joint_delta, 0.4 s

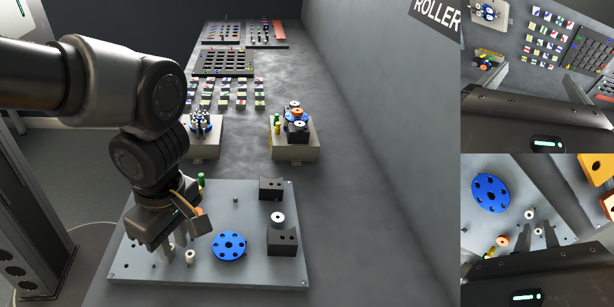R joints 102 46 -125 107 -63 0 4, 483 -354 26, 0 0 -100, -57 -82 0, 26. L joints 132 15 -131 76 -74 46 143, 590 229 332, 0 0 -100, 0 100 0, 110. Torso joints 758. Base. Camera 573 -646 449, 2 79 -62, 100 -3 -2

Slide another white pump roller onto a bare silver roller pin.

R498501500500502498499474 L500499500499500500500500 B500500500
